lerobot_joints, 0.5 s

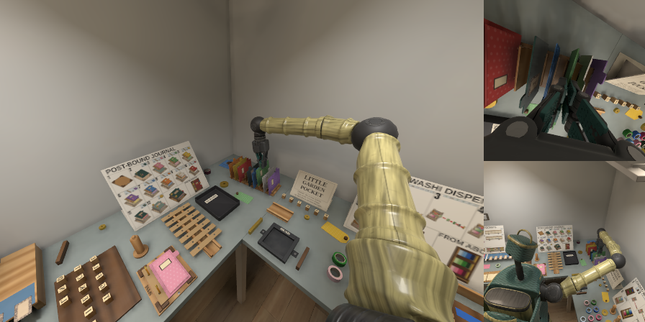R joints 121 56 51 82 -73 -90 -97, 772 -541 148, -16 -8 -98, -89 -42 18, 4. Torso joints 560. Base. Head -29 30. Camera 130 -46 633, 76 -42 -50, -49 -87 0
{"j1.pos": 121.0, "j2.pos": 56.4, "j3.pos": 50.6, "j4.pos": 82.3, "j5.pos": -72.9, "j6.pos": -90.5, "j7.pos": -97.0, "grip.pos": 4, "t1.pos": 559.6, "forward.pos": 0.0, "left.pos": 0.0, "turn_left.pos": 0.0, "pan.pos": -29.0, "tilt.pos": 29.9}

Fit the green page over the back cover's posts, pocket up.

{"j1.pos": 125.6, "j2.pos": 51.8, "j3.pos": 53.4, "j4.pos": 77.1, "j5.pos": -67.5, "j6.pos": -100.0, "j7.pos": -91.7, "grip.pos": 0, "t1.pos": 559.9, "forward.pos": 0.0, "left.pos": 0.0, "turn_left.pos": 0.0, "pan.pos": -29.0, "tilt.pos": 29.9}
